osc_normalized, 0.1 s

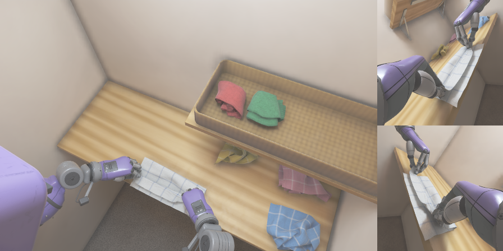R 422 -69 831, 24 27 -93, 62 70 36, 0, tips 17 45 124, 22 54 127, 5 47 124, -12 47 122. L 422 132 832, 26 -25 -93, -68 64 -36, 0, tips 12 -41 125, 17 -52 126, 3 -50 126, -13 -47 122. Base. Camera 232 -213 1748, 42 26 -87, 44 -90 -5

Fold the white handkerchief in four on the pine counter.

[-0.014, -0.002, -0.004, 0.000, 0.000, 0.000, 0.99, 0.000, 0.000, 0.000, 0.000, 0.000, 0.000, 0.000, 0.000, 0.000, 0.000, 0.000, 0.000, -0.015, 0.001, -0.005, 0.003, 0.007, -0.001, 1.00, 0.000, 0.000, 0.000, 0.000, 0.000, 0.000, 0.000, 0.000, 0.000, 0.000, 0.000, 0.000, 0.000, 0.000, 0.000]
